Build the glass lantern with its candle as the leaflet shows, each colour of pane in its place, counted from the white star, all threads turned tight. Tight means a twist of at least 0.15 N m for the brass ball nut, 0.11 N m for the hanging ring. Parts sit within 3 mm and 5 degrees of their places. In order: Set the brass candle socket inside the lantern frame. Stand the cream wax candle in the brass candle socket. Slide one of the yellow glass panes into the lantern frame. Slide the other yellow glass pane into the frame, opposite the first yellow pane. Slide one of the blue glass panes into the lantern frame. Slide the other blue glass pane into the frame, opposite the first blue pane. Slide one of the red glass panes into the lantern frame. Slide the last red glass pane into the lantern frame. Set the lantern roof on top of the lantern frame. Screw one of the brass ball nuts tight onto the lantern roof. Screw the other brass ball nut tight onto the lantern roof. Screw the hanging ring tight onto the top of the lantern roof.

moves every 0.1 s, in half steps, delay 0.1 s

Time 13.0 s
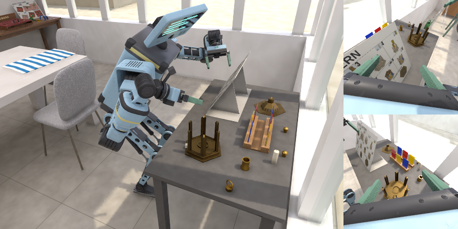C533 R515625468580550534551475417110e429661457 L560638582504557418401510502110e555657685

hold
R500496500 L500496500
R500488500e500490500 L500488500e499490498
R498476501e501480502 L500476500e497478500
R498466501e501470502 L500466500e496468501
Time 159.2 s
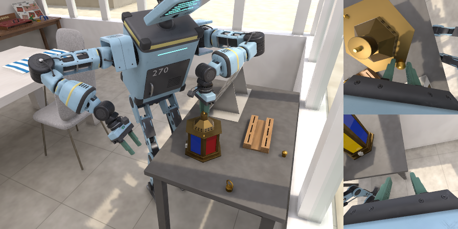C533 R453678456554581478462500408050e361593490 L530664500499600500461499592029e593594543

L499470501
L500440500
L500412500
L500396500
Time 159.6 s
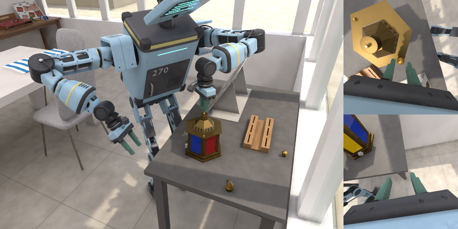C533 R453678456554581478462500408050e361593490 L530653500499600500461500592029e593588544

L500390500
Re500500500 L500398500e492442512
L500438500
hold
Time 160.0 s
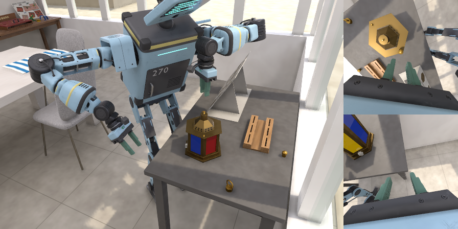C533 R453678456554581478462500408050e361593490 L530633500499600500461500592029e593577546

hold
hold
hold
hold
B501498499
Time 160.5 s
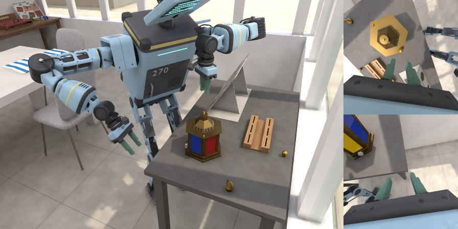C533 R453678456554581478462500408050e361593490 L530633500500600500461500592029e592577546

B504494495
B509487490
B513480485
B517474481
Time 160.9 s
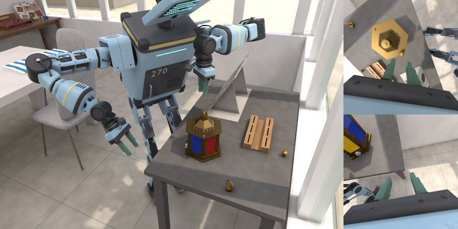C533 R447678451553581476459500409050e356593488 L526633494499600500463500593029e589577538

B519469478
B521466476
B522465475
B522466474
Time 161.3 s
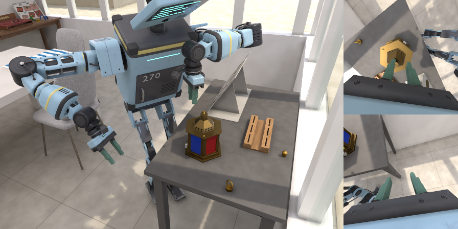C533 R430678439552581473453500412050e342593482 L512633475500600500470500595029e578577515

R500500500 B521468475
B519470478
B516475482
B512481486
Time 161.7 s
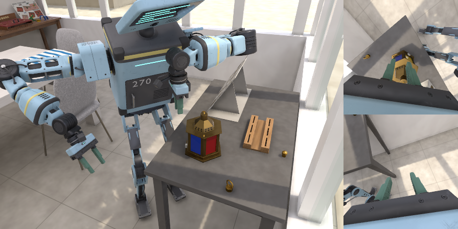C533 R415678429550581470448500415050e331593478 L499634460500600501476499597029e569577499

B508487490
hold
hold
hold
